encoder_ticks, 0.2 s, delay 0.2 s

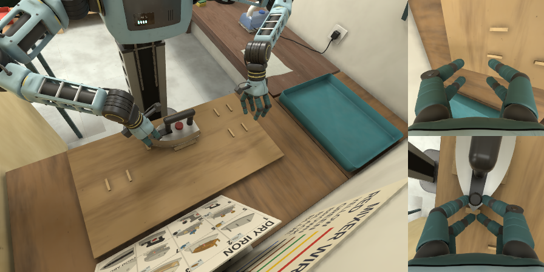R joints 64 58 -79 113 -92 71 -140, 409 -152 885, -6 33 -94, 98 20 0, 17, tips 19 -17 131, 19 16 131, -19 8 128, -19 -9 128. L joints 89 63 -100 119 -119 67 -116, 503 230 934, 42 0 -91, -91 0 -42, 40, tips 19 28 131, 19 -28 131, -19 -28 131, -19 28 131. Torso joints 710. Base. Camera 803 -249 1507, -42 36 -83, 49 86 13
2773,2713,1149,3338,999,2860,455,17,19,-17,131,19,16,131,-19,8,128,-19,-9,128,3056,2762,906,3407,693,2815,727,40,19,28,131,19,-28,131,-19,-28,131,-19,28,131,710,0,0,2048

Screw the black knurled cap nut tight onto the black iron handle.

2701,2770,1152,3556,660,2826,1335,2,19,-7,127,19,1,125,-19,2,125,-19,-2,125,3056,2761,906,3405,693,2815,727,40,19,28,131,19,-28,131,-19,-28,131,-19,28,131,710,0,0,2048
